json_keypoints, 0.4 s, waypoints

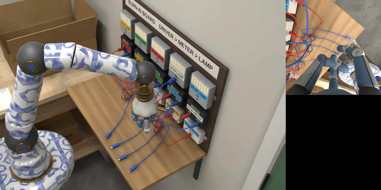R 457 -185 170, 4 -2 -100, -100 -5 -4, 29, tips 0 29 102, 16 10 146, -16 10 147. Base. Camera 25 -831 1053, 40 61 -68, 85 -53 2
{"arm": {"points": [452.4, -182.4, 290.2, 481.4, -183.6, 171.3, 432.8, -186.0, 169.4], "thumb": [0.0, 28.6, 102.1], "index": [16.5, 10.0, 146.1], "middle": [-16.4, 9.8, 146.7]}, "base": [0.0, 0.0, 0.000]}

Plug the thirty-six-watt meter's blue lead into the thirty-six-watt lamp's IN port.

{"arm": {"points": [430.2, -215.6, 157.4, 398.4, -220.0, 39.2, 355.0, -225.3, 61.2], "thumb": [0.0, 28.6, 102.2], "index": [16.0, 9.9, 145.7], "middle": [-17.0, 9.9, 146.4]}}
